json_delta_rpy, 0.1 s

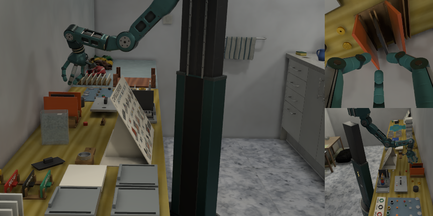R 328 -463 201, 24 -24 -94, 95 -11 27, 34, tips 0 -25 152, 22 12 152, -22 13 152. Base. Camera 1470 1143 620, -72 -63 -27, -66 75 3

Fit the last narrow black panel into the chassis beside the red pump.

{"arm": {"position": {"x": 8.8, "y": -5.2, "z": -5.6}, "rotation": {"roll": -0.5, "pitch": -1.5, "yaw": -2.0}}}
